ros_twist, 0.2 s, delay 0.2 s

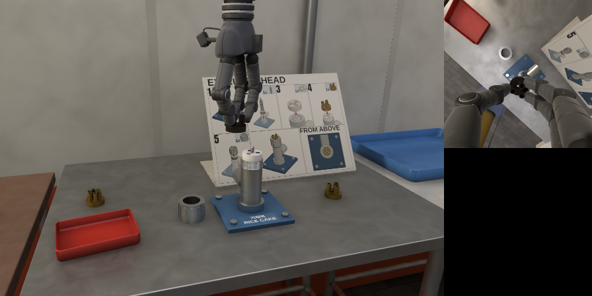R 786 -39 232, 0 1 -100, 46 -89 -1, 24, tips 0 -25 176, 15 20 178, -15 22 178. Camera 208 360 401, 80 -51 -33, -53 -85 1

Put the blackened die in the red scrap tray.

twist: {linear: {x: 0.061, y: 0.215, z: -0.060}, angular: {x: 0.00, y: 0.00, z: 0.00}}
gripper: {position: 0.009}
thumb: {thumb_x: 0.000, thumb_y: 0.000, thumb_z: 0.000}
index: {index_x: 0.000, index_y: 0.000, index_z: 0.000}
middle: {middle_x: 0.000, middle_y: 0.000, middle_z: 0.000}
